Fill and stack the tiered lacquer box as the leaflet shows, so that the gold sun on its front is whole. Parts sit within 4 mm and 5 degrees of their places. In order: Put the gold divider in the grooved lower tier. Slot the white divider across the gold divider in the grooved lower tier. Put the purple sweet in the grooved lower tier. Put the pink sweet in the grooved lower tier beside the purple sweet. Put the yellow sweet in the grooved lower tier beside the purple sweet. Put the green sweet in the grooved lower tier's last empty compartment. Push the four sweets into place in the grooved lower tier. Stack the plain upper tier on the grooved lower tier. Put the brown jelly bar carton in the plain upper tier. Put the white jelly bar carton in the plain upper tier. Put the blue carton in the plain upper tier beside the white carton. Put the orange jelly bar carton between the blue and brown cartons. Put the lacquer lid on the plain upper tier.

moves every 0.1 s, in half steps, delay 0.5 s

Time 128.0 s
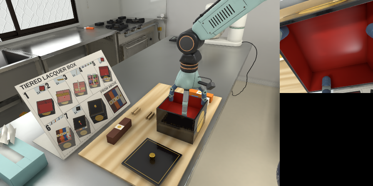C529 R540607412502600499402502479130t500429647i564536647m436537647e596493373

Rm500500501
hold
Rm499500500
hold
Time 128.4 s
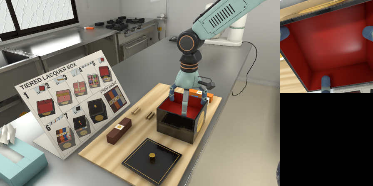C529 R540607412502600499402501479122t500432645i559535646m439534645e596493373

hold
R500490500t500508500i492495501m507496500
R500476500t500512500i489493501m510495500
R493456499499504502500i490493500m510495499
R478446498500508500500t500506500i491494500m510495500
R451460496500514500500t500503500i490494500m510494500
R424482494500522500500t500504500i490494500m511494500
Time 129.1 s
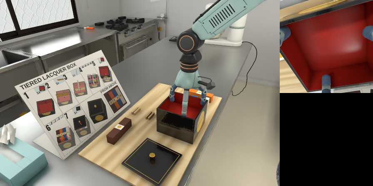C529 R540607412502600499402501479121t500432647i559535646m440534647e596493373

R404498493500530500500t500507500i490494500m510494500
R393504491502534501500t500508500i490495500m510494500
R388508490502534501500t500508500i495498500m504497500
R388508490500534500500t500511500i496498500m504497500
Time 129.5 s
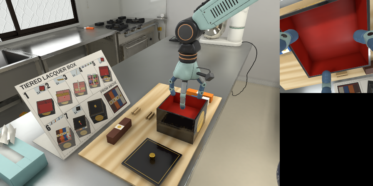C529 R536598411501600500401501483094t500444647i547526647m453527647e599492371

R388508490499536502500t500503499i495497499m504497499
R388510490500536503500t500512497i482490494m518490494
R391510490502534501500t500504499i496497499m504498499
R393516491502532501500t500515497i487492496m514492496
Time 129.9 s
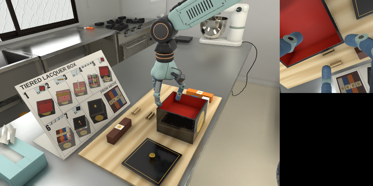C529 R515597410501600500400501506070t500452647i535520647m465520647e587498374

R410536492500528503500t500499501i509505503m491505503
R434556494500522503500
R461570496500512503500t500494502
R483574499500504503500
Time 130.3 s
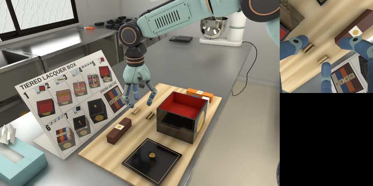C529 R491599408502600500405502532046t500463645i524514644m476514644e570511378

R496556502
R502534501
R500516500
R500504500
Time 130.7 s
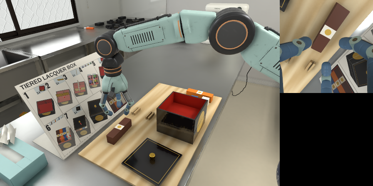C529 R473608406502600500413501550053t500464646i529517646m470517646e555530379

hold
hold
hold
R500508500
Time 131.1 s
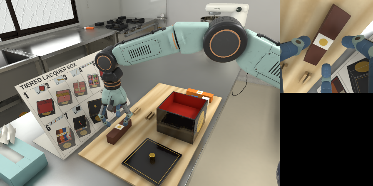C529 R472619406501600500414501551058t500463647i531518647m468518647e552536380

R499516502501500498500
R500528503
R500534503
R500530503
R500520500
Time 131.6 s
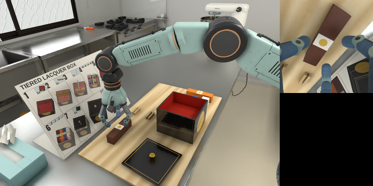C529 R472619406500600500414500551058t500463647i531518647m468518647e552536380

R500510500
R500504500
hold
hold
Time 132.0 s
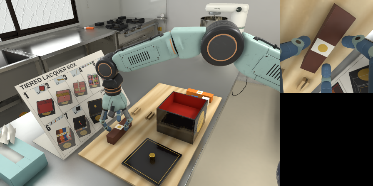C529 R472625407501600500414501551058t500463647i531518647m468518647e550538380

Rt500506500i495497500m505497500
Rt500511500m510495500
Rt500507500i495497500m509495500
Rt500502500i495497500m505497500
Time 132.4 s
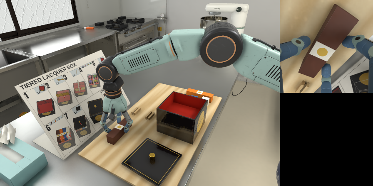C529 R472627407501600500414501551058t500463647i531518647m468518647e550539381

Rt500501500i497499500m501499500
Rt500506498i496497498m504497498
Rt500510497i493495497m508494496
Rt500510497i492494497m509493496
R500498500t500510497i493494497
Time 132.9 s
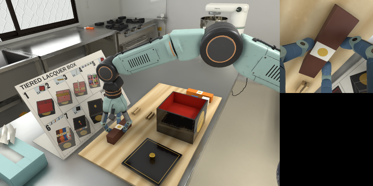C529 R472627407501600501414501551045t500470647i527516647m475515647e550539381

R500488500
R500472500t500509497i496494497m505493497
R498444499i494495497m507494497
R498420499
R501404498501502498500
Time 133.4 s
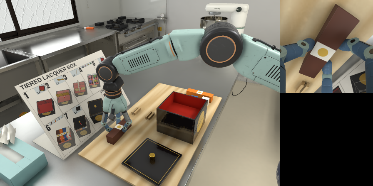C529 R472627407501600501414501551039t500471647i523515646m478515646e550539381

R507398501501506498500
R526408501500520500500i496495498m505493497
R548426501500538500500
R570452501500552500500
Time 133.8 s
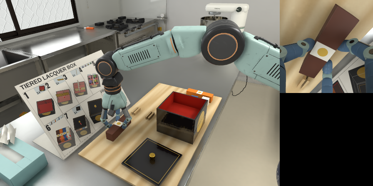C529 R472621407501600501414501551037t500471647i522514645m479514645e551537380

R582476501500560500500i497494499m504493498
R587488502500564500500
R588492504498566499500
R588494504500566497500
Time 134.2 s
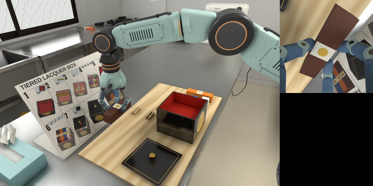C529 R474600407501600501418500557036t500471647i520514645m481515645e555529379

R586494504501564498500m503492498
R584492503500564500500
R585492501500564500500
R587492502501564498500
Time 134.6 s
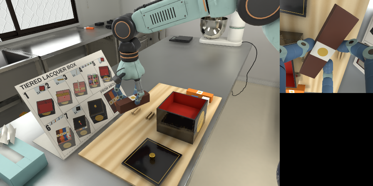C529 R491593407501600501449499586036t500471647i521514645m481514645e570511377

R587494502501564498500
R577498502500558500500
R561502502498546499500
R540512502500528497500
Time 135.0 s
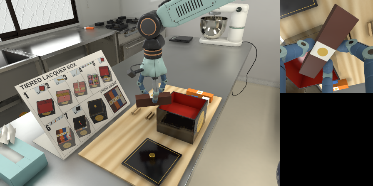C529 R510592408501600501497499600036t500471647i520514645m480514645e584499374

R517520501501512498500
Ri496495497m506494497
R500502500
hold
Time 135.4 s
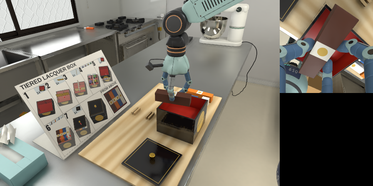C529 R528591408500600501543499590036t500471647i520514645m480514645e597492370

hold
R500510500497502500500
R501524498496502502500
R503538497495500503500
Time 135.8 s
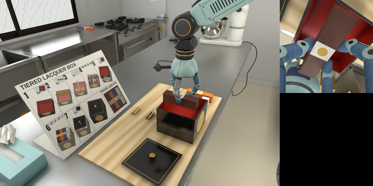C529 R534594408501600501555499584036t500471647i520514645m480514645e600491369

R503548497495500503500
R501550498
R501546498
R501536498
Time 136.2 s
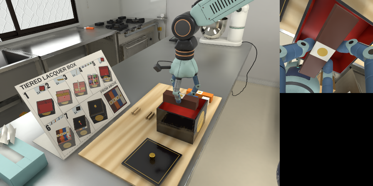C529 R534595408501600500555499583036t500471647i520514645m481514645e599491370

R501524498i497496499m504493498
R500510500
R500502500
hold
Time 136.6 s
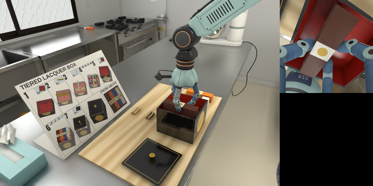C529 R534605407500600497555503583036t500471647i520514645m481514645e596493372

hold
Rt500505499i498498500m502496499
Rt500501500i499500500m501500500
Rt500498500i502501500m498501500
